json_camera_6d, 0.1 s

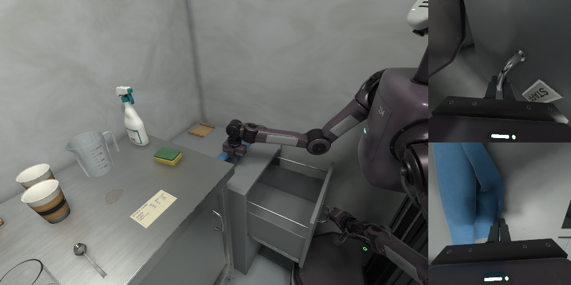R 105 107 1070, 5 83 56, 85 26 -46, 2. L 543 346 992, -10 6 99, -64 -77 -2, 12. Base. Camera 1401, -9 -84 -54
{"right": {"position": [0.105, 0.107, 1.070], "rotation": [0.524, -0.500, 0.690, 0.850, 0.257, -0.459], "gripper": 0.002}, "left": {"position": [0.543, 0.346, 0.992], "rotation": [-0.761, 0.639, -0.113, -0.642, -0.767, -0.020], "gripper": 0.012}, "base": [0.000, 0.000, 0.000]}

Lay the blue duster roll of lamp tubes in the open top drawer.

{"right": {"position": [0.106, 0.109, 1.071], "rotation": [0.524, -0.500, 0.690, 0.850, 0.257, -0.459], "gripper": 0.003}, "left": {"position": [0.543, 0.348, 0.992], "rotation": [-0.762, 0.638, -0.110, -0.641, -0.767, -0.014], "gripper": 0.000}, "base": [0.000, 0.000, 0.000]}
